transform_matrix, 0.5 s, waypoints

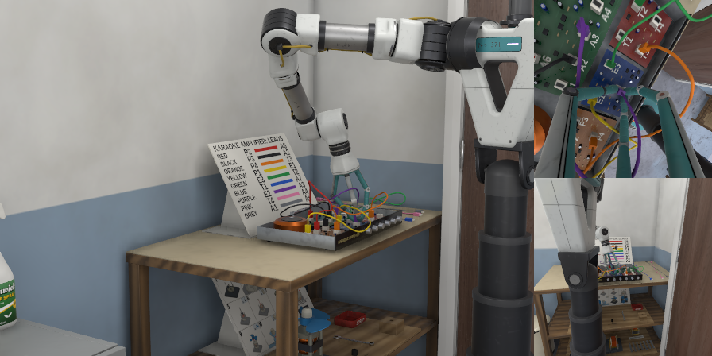R -32 -510 891, -27 9 -96, -25 95 16, 5, tips 0 -16 197, 4 4 198, -3 4 198. Base. Camera 1645 1029 1345, -65 -75 -15, -76 65 0
matrix: -0.929 -0.248 -0.275 -0.032 -0.282 0.955 0.092 -0.510 0.239 0.163 -0.957 0.891; gripper: 0.005; thumb: 0.000 -0.016 0.197; index: 0.004 0.004 0.198; middle: -0.003 0.004 0.198
base: 0.000 0.000 0.000

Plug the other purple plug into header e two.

matrix: -0.912 -0.238 -0.333 -0.030 -0.278 0.958 0.078 -0.509 0.301 0.163 -0.940 0.887; gripper: 0.052; thumb: 0.000 0.014 0.185; index: -0.036 -0.021 0.173; middle: 0.036 -0.021 0.173
